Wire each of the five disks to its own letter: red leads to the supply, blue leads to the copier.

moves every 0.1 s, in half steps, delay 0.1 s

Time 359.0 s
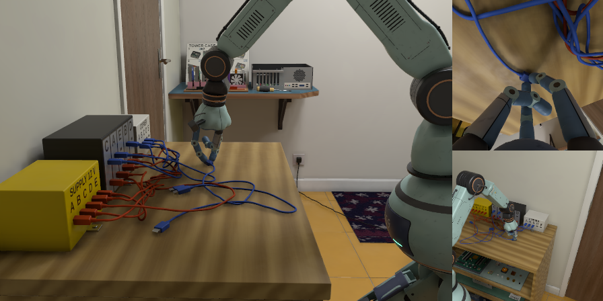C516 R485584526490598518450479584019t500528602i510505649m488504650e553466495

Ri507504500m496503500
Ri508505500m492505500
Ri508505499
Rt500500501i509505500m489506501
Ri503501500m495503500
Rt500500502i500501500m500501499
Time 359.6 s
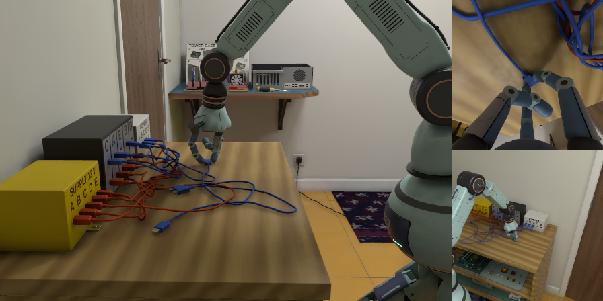C516 R485585526490598518450480584031t500528601i518510648m481508650e553466495

Ri498499499m503500497
hold
Rm501501498
hold
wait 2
R498500499496512499500
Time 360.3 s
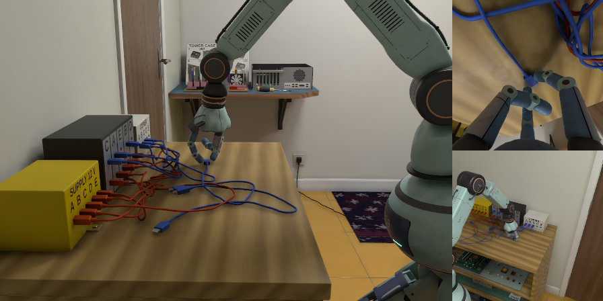C516 R485585526490598517450480584031t500528603i518510647m482510647e553466495

R496500499490524498500
R497500497488528498500
R497498497491528496500
R497498497491530496500
R497500497488530498500
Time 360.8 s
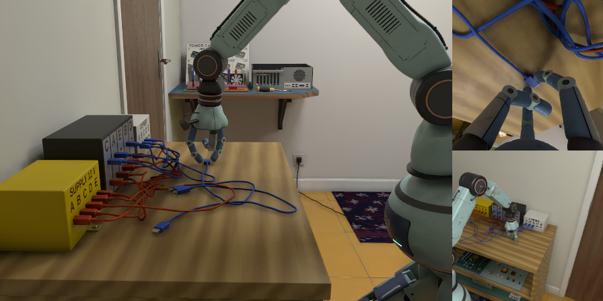C516 R484585525496599511470488595031t500528603i518510647m482510647e551468497

R497502497488528498500
R497502497491528496500
R497504497493522497500
R499506497494514498500
R501506498496508499500
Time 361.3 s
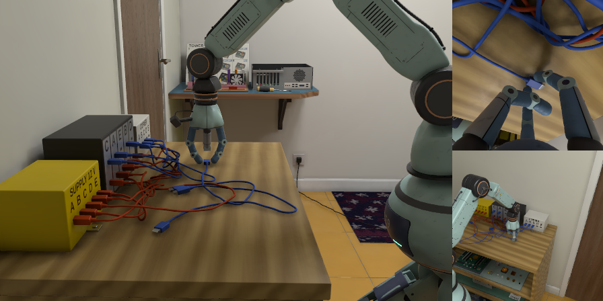C516 R484585524500600503494497600031t500528603i518510647m482510647e549470499

hold
R500500500i500501500
hold
hold
R500500500500496500500
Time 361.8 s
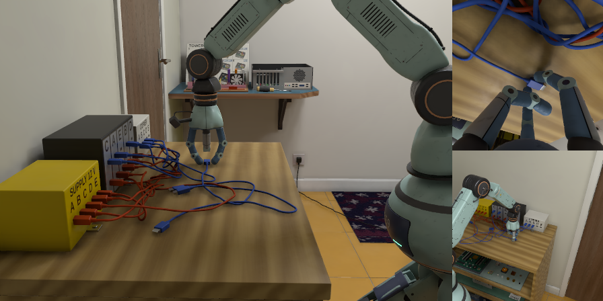C516 R484586524500600502496498600031t500528603i518511647m482510647e548471499

R500498500500494500500i501500500
hold
R500500500500498500500
R500500500
hold
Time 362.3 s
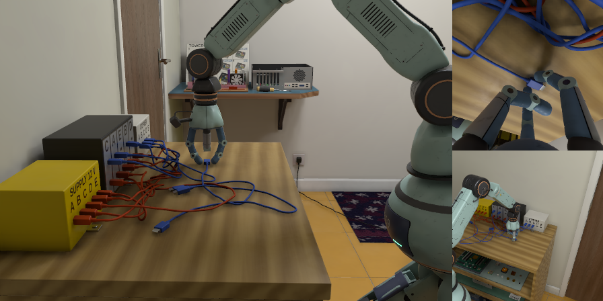C516 R484586524500600502493498600031t500528603i519511647m482510647e548471499

Ri492495500m508496500
Ri490494500m510494499
Ri489494499m511494498
Ri487494496m513494496
Ri485494494m515495495
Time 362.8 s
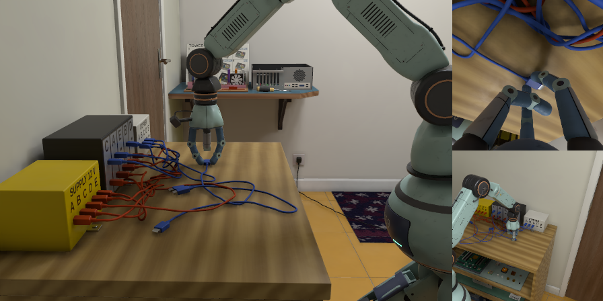C516 R484585524500600502493498600024t500528603i514506648m486506648e549471499

Ri485496494
Rm515498494
Rm514498494
hold
hold
R500486496
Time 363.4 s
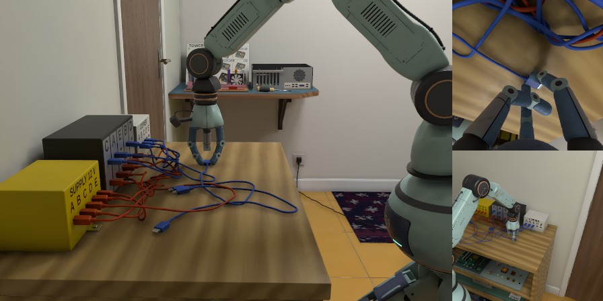C516 R484585524500600502493498600022t500528603i514504648m486504649e549471499

R498470493
R491460490500492500500
R481456488499482502500
R472462489500464504500
R468470490502448505500
